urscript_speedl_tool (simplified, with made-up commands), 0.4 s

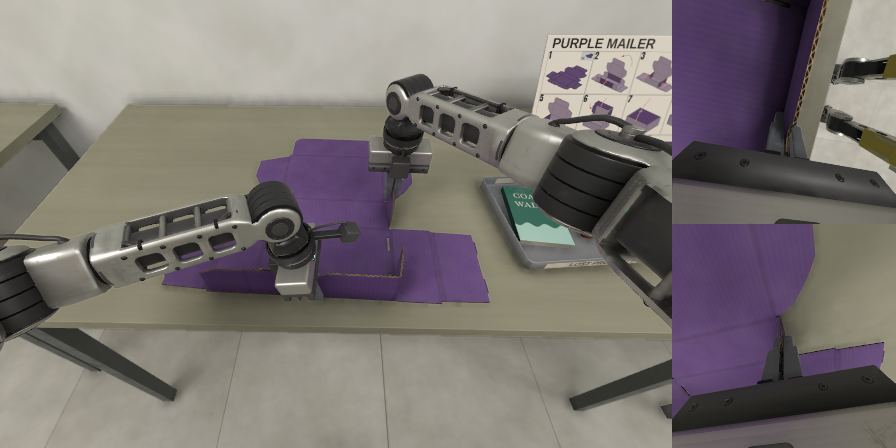R 117 456 474, 0 100 1, 100 0 -5, 3. L -34 493 264, 21 98 -1, -6 1 -100, 3. Base. Head 0 50. Camera 515, 0 76 65, 100 0 0

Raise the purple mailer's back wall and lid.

right: speedl(in_tool([-0.094, 0.000, -0.042, 0.00, 0.31, 0.00]), a=5)
right: rq_move(246)
left: speedl(in_tool([0.000, -0.001, 0.000, 0.00, 0.00, 0.00]), a=5)
left: rq_move(255)
set_base([0.000, 0.000, 0.000])
set_head([0.00, 0.00])
